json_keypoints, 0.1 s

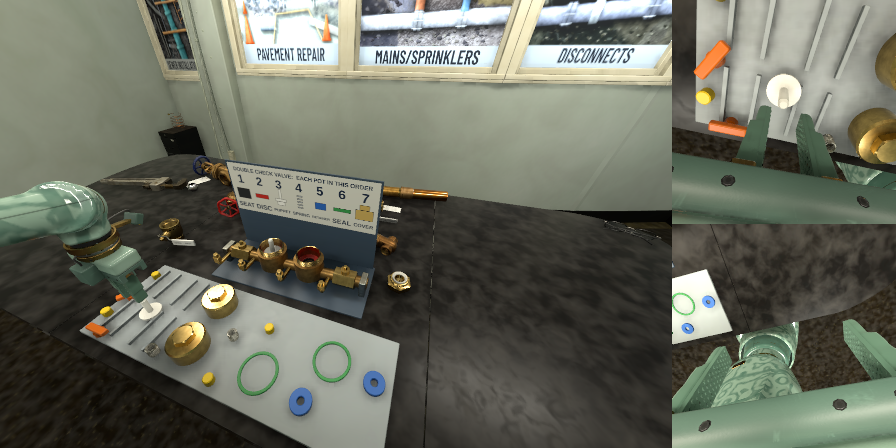R 339 -285 408, 0 -1 -100, -25 -97 0, 110. L 489 460 91, -1 1 -100, -22 -98 -1, 26. Base. Head 6 36. Camera 216 9 499, 80 8 -59, 10 -100 0
{"right": {"points": [338.9, -284.3, 527.6, 355.7, -222.1, 407.3, 322.7, -347.9, 407.9]}, "left": {"points": [489.6, 458.7, 211.4, 483.6, 437.3, 91.2, 493.8, 482.6, 91.6]}, "base": [0.0, 0.0, 0.000], "head": [0.099, 0.628]}

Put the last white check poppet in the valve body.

{"right": {"points": [339.0, -284.5, 527.5, 355.7, -222.3, 407.2, 322.8, -348.0, 407.8]}, "left": {"points": [490.0, 458.7, 210.8, 484.0, 437.4, 90.6, 494.2, 482.7, 91.1]}, "base": [0.1, -0.1, 0.000]}
